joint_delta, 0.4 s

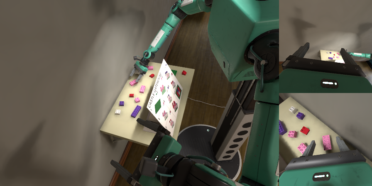R joints 25 59 -73 79 -43 1 -76, 539 -416 61, 62 33 -71, 47 -88 0, 74. L joints 20 42 29 114 -87 88 -7, 537 420 636, 65 -68 -34, -61 -73 30, 110. Torso joints 914. Base. Camera 491 637 1065, 1 -66 -75, -99 7 -8

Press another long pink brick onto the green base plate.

R494487511482496508496474 L500500499500500500500500 B500500500
